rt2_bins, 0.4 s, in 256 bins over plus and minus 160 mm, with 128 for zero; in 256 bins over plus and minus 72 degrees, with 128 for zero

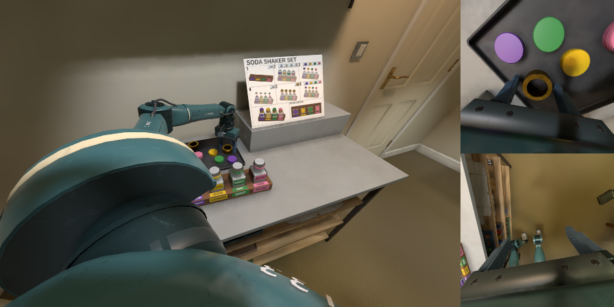R 516 -220 280, 0 0 -100, 0 -100 0, 110. L 436 577 22, 1 -1 -100, -41 91 -1, 68. Base. Head 54 40. Camera 80 68 508, 45 62 -64, 81 -59 0

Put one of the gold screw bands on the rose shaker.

0 128 128 128 128 128 128 0 128 128 128 128 128 128 162 128 128 128 128 128
